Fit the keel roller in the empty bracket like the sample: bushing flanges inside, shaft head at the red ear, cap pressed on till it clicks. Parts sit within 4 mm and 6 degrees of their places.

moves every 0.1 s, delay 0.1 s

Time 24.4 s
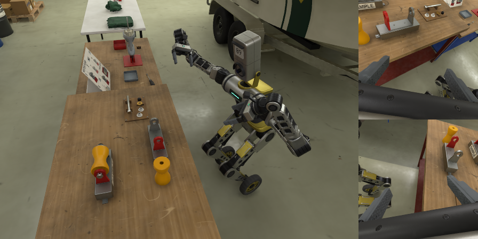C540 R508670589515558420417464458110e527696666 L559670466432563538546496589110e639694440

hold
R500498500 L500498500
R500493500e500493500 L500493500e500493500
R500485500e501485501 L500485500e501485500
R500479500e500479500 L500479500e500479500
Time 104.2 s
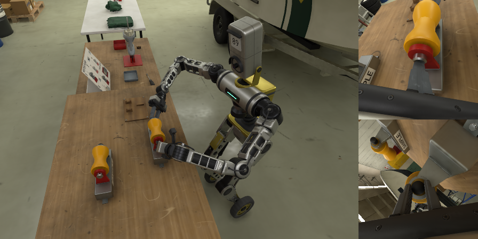C540 R465707500481528406556582513025e504682617 L475708453452554569584550520000e568708419

hold
R501500496 L499500503
R502500494 L499500505
R502500492 L499500508
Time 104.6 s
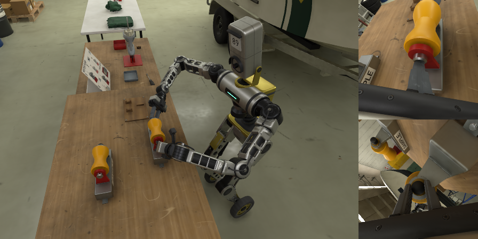C540 R465707500480528406556582513025e504682617 L475708453452554569584550520000e568708419

R503500491499499500500 L498500510
hold
hold
R502500495 L499500508
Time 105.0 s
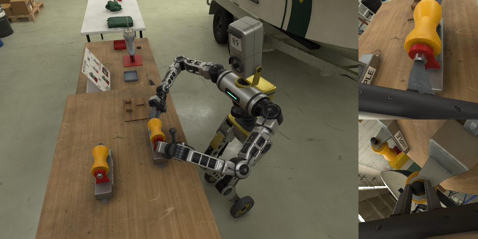C540 R465707499480528406556582513025e504681616 L475708453451554568584550520000e568708419

R501499498 L500500505
R500499502 L500500502
R499499504 L500500500
R499499505 L501500499
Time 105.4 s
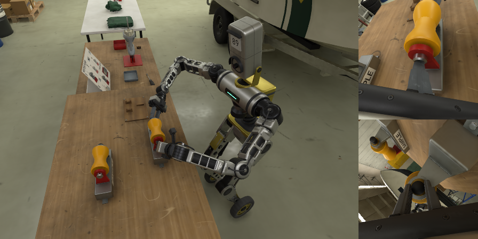C540 R465707499481528406556582513025e504682617 L475708453452554569584550520000e568708418

hold
L500500500
hold
R500500501500500500500
hold
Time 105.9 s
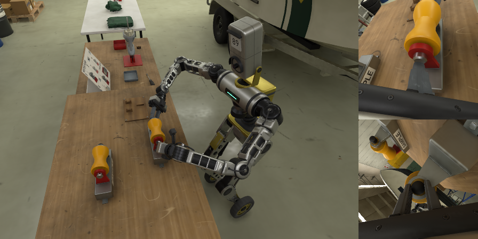C540 R465707499482528406556582513025e504683617 L475708453452554570584550520000e568708418

hold
hold
R500500500
hold
hold
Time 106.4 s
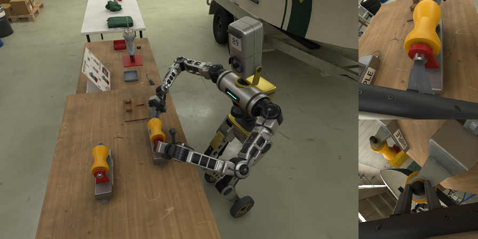C540 R465707499481528406556582513025e504683617 L475708453452554570584550520000e568708419

hold
R500500500500500500531
hold
hold
hold
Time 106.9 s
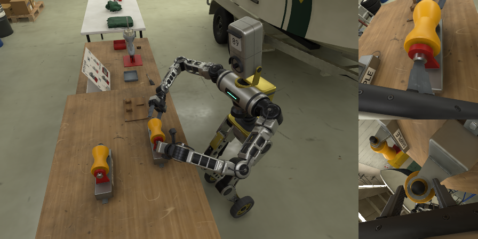C540 R465707499482528406556582513056e504683617 L475708453452554570584550520000e568708418

hold
R498497510 L502499492
R494493526501500501500 L506497479500500500540
R495484534503498504500 L509489472500496497540
R499473532505495508500 L510479475501491494540
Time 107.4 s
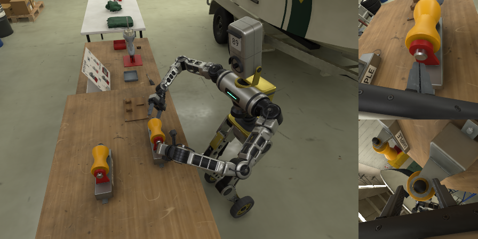C540 R464706505481528406556582513056e507682620 L477708449452554570584550519015e569707417

R504466526507493510500 L509474482501488492500
R506465520508492512500 L508474487501487490500
R505471514507493510500 L508474491501487490500
R504480510505495507500 L508474492501487491500
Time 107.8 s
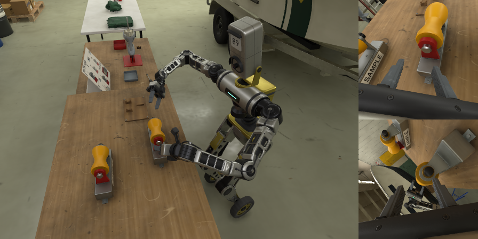C540 R465693516485535407542587526056e514675626 L480698440448559562585540534055e572701412

R502489506503497504500 L507479494501489492500
R501495502 L505485495501493494500
L502492497501496497500
L501497499
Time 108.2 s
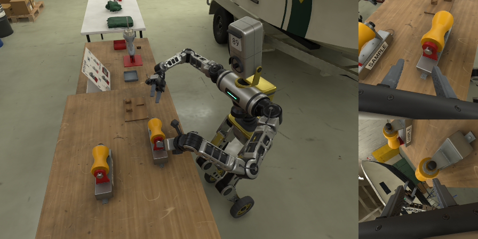C540 R466687519487539409534588533056e516673627 L483689437446564554583529548055e572695409

hold
hold
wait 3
L499500501
hold
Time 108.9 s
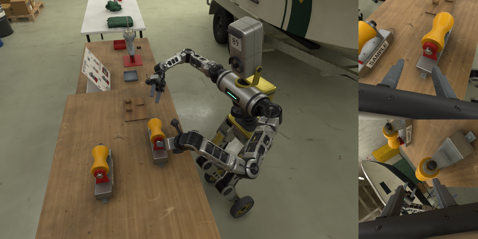C540 R466687519488538409534588532056e515673627 L484688437446564554582529549055e572695408

hold
hold
hold
hold
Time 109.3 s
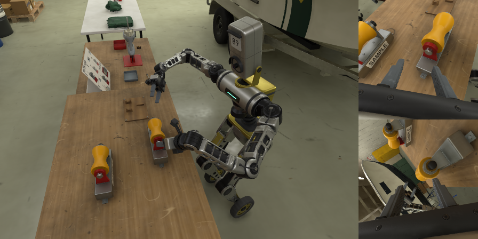C540 R466687519488538409534588532056e515673627 L483688437446564554582529549055e572695409

hold
hold
hold
hold
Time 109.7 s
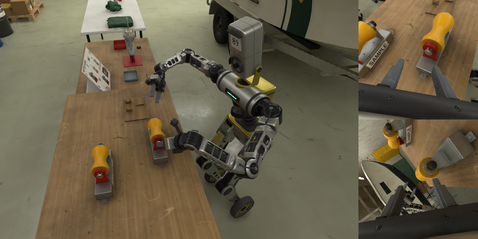C540 R466687519488538409534588532056e515673627 L483688437446564554582529549055e572695409

done
